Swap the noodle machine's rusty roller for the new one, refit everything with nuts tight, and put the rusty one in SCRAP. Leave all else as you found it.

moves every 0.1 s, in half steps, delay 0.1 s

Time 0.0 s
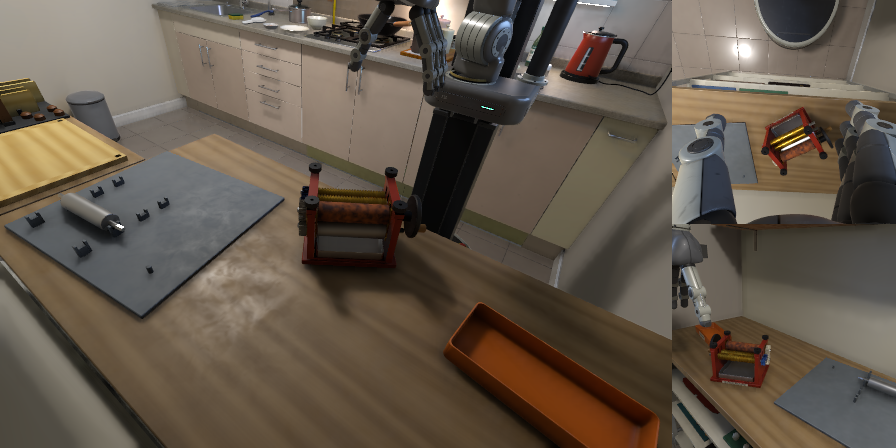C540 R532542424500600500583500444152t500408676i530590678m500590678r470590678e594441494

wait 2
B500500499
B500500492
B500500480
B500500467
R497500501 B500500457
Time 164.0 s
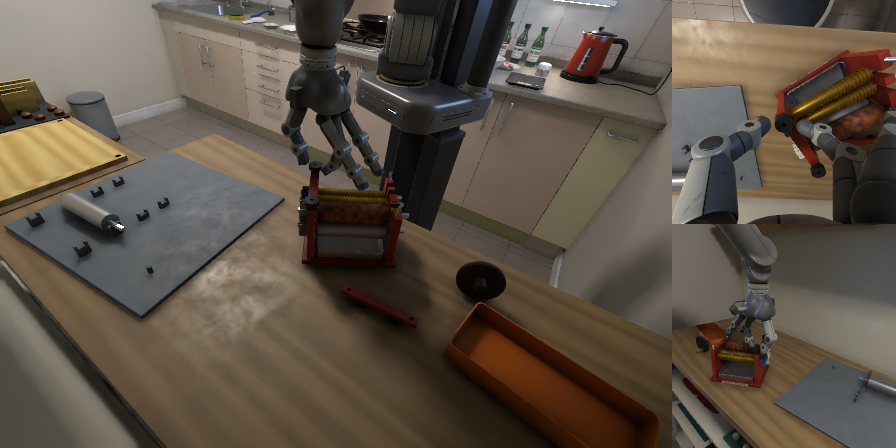C540 R495577391500600500577500436035t500470676i530625657m500528678r470625656e542446452

R500500500500598500500e518504490
R499500502500596500500
R500500500500596500500
R500500500500598500500
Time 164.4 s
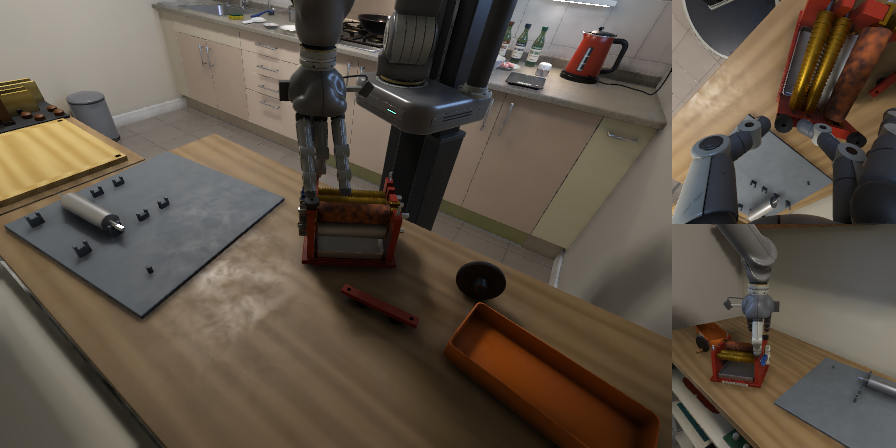C540 R495578391500600500513500401035t500470676i530625657m500528678r470625656e545447450

R502500501500598500500e522504486
R502500501500596500500
R500500500500596500500
R499500502500598500500
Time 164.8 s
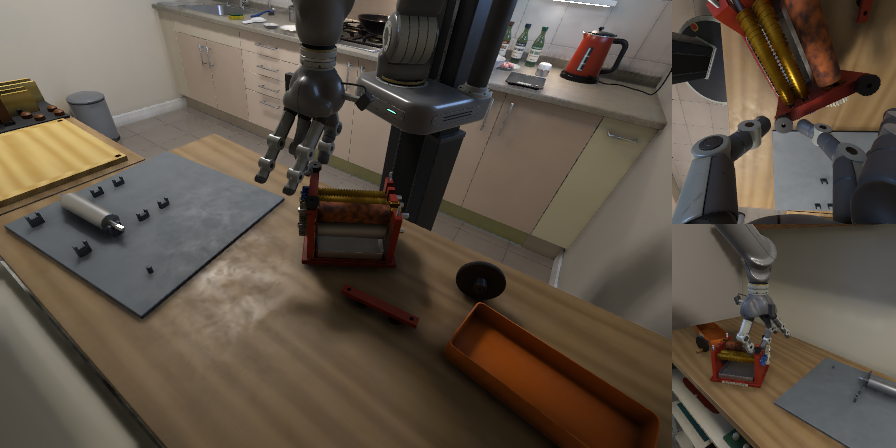C540 R495578391500600500441500420035t500470676i530625657m500528678r470625656e549447447

R500500500500598500500e529510480
R500500500500598500500
R501500498500598500500
R500500500500596500500
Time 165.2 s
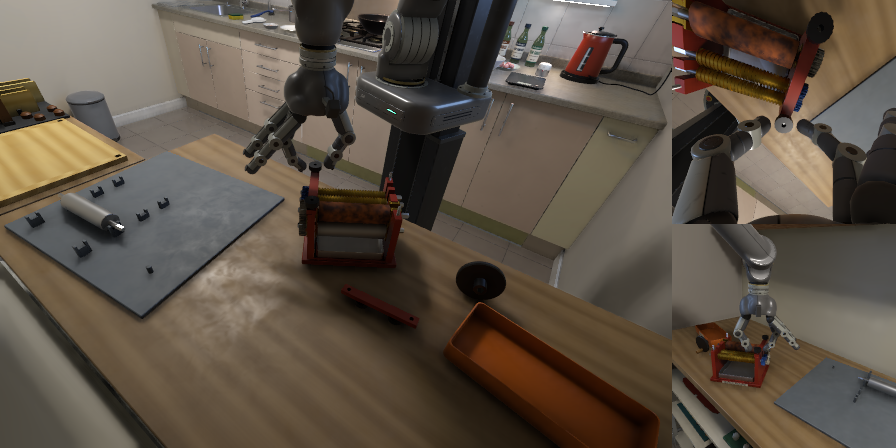C540 R495578392500600500401500484035t500470676i530625657m500528678r470625656e555450443

R499500502500596500500e540520470
R500500500500598500500
R501500498500598500500
R500500500502596501500
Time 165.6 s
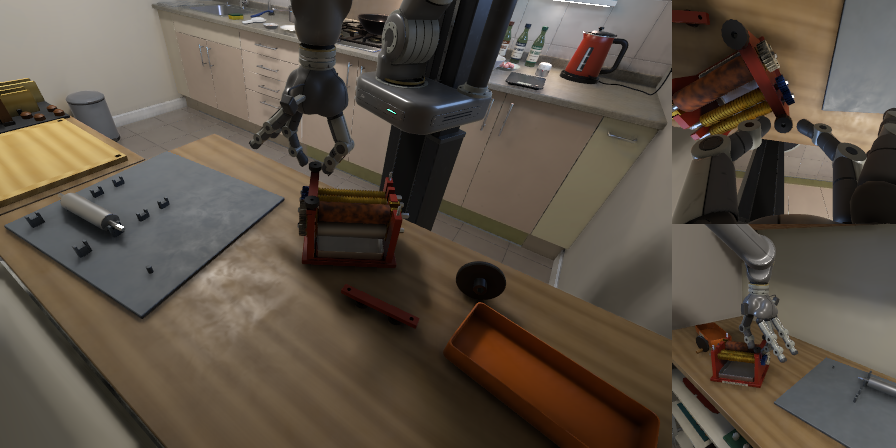C540 R495577391500600500417500556035t500470676i530625657m500528678r470625656e563454436

R499500502502596501500
R500500500500598500500
R500502500500598500500
R499502502500596500500
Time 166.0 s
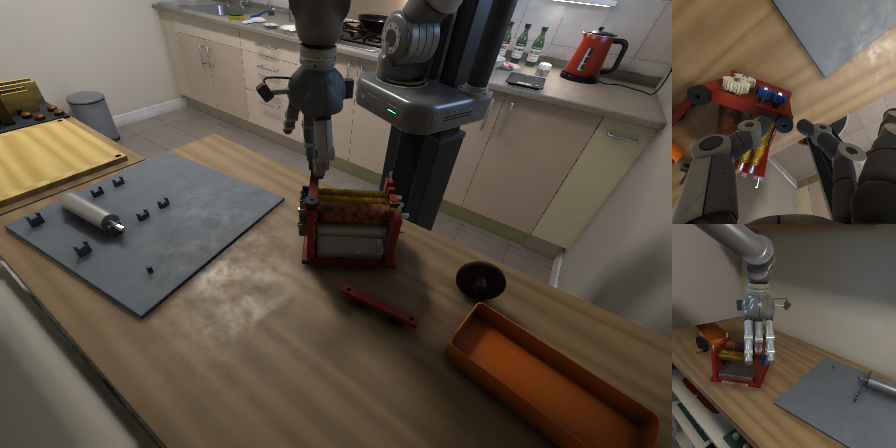C540 R495577391500600500480500598035t500470676i530625657m500528678r470625656e573462428

R500500500500596500500
R500500500500596500500
R500502500500590500500
R499502502500580500500
